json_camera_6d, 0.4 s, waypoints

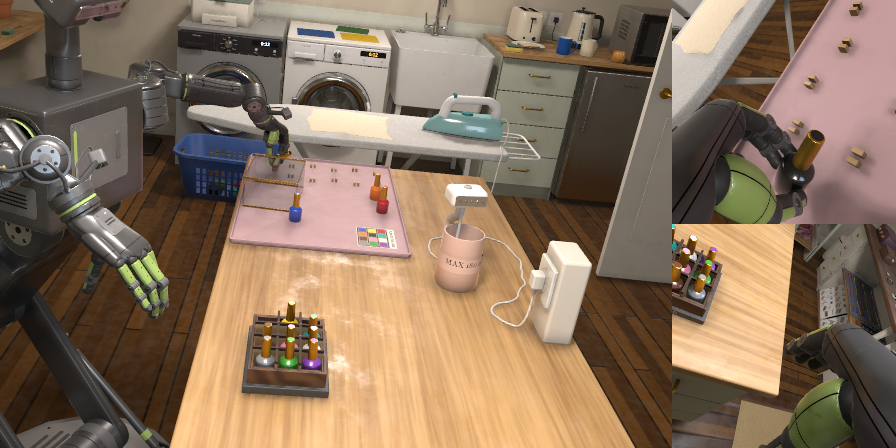R -310 104 1072, -10 91 41, 97 19 -18, 96, tips 15 -12 123, 21 106 124, 4 106 125, -13 107 122, -28 104 102. L -178 -197 2171, -8 91 40, -50 31 -81, 27, tips 15 -26 124, 23 -68 125, 6 -67 125, -10 -42 56, -22 -42 51. Base. Camera 1626, 11 -91 -41
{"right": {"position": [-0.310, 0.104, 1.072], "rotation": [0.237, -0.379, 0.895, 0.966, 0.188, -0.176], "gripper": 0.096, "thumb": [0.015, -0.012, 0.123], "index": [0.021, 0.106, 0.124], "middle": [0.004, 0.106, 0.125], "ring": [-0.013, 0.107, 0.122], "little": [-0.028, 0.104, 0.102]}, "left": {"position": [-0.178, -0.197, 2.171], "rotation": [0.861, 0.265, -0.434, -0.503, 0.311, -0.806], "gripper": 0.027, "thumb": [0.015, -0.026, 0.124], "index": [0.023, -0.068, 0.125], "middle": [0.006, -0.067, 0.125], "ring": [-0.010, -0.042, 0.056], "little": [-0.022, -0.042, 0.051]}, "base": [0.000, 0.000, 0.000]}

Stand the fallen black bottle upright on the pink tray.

{"right": {"position": [-0.310, 0.103, 1.072], "rotation": [0.237, -0.379, 0.895, 0.966, 0.188, -0.177], "gripper": 0.096, "thumb": [0.015, -0.012, 0.123], "index": [0.021, 0.106, 0.124], "middle": [0.004, 0.106, 0.125], "ring": [-0.013, 0.107, 0.122], "little": [-0.028, 0.104, 0.102]}, "left": {"position": [-0.180, -0.196, 2.170], "rotation": [0.820, -0.006, -0.572, -0.545, 0.296, -0.785], "gripper": 0.012, "thumb": [0.016, -0.040, 0.121], "index": [0.023, -0.060, 0.123], "middle": [0.006, -0.061, 0.122], "ring": [-0.011, -0.042, 0.056], "little": [-0.021, -0.042, 0.051]}, "base": [0.000, 0.000, 0.000]}
